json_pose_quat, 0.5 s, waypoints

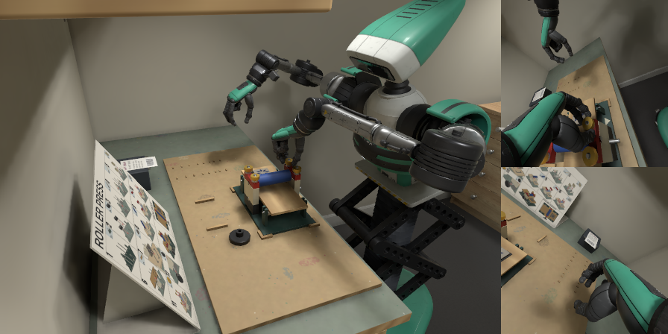R 457 -309 985, 0 0 -100, 100 -1 0, 32, tips 15 24 124, 24 71 125, 6 71 125, -10 41 66, -21 39 59. L 395 -46 946, 1 -1 -100, -33 95 -1, 20, tips 19 -29 124, 26 -67 126, 5 -60 124, -10 -43 56, -22 -42 51. Base. Camera 831 767 1415, -32 -82 -47, -93 36 1
{"right": {"position": [0.457, -0.309, 0.985], "rotation": [0.001, -0.709, -0.705, 0.002], "gripper": 0.032, "thumb": [0.015, 0.024, 0.124], "index": [0.024, 0.071, 0.125], "middle": [0.006, 0.071, 0.125], "ring": [-0.010, 0.041, 0.066], "little": [-0.021, 0.039, 0.059]}, "left": {"position": [0.395, -0.046, 0.946], "rotation": [0.003, -0.165, 0.986, -0.003], "gripper": 0.020, "thumb": [0.019, -0.029, 0.124], "index": [0.026, -0.067, 0.126], "middle": [0.005, -0.060, 0.124], "ring": [-0.010, -0.043, 0.056], "little": [-0.022, -0.042, 0.051]}, "base": [0.000, 0.000, 0.000]}

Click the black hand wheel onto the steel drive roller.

{"right": {"position": [0.456, -0.309, 0.986], "thumb": [0.015, 0.023, 0.124], "little": [-0.021, 0.039, 0.060]}, "left": {"position": [0.453, -0.009, 0.979], "rotation": [0.001, -0.335, 0.942, 0.000], "gripper": 0.036, "thumb": [0.016, -0.022, 0.125], "index": [0.024, -0.072, 0.125], "middle": [0.007, -0.072, 0.125], "ring": [-0.010, -0.041, 0.064], "little": [-0.021, -0.039, 0.057]}}
